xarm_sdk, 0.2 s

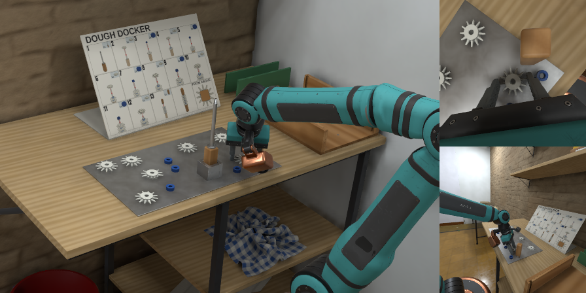R 423 -9 840, 31 -26 -91, -64 -77 0, 57. Camera -871 1191 1820, 67 -57 -48, -61 -79 8
arm.set_servo_cartesian([422.9, -9.2, 840.3, -180.0, -23.9, -40.0])
arm.set_gripper_position(439)

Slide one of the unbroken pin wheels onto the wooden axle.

arm.set_servo_cartesian([422.8, -8.4, 840.5, -180.0, -23.9, -40.0])
arm.set_gripper_position(361)
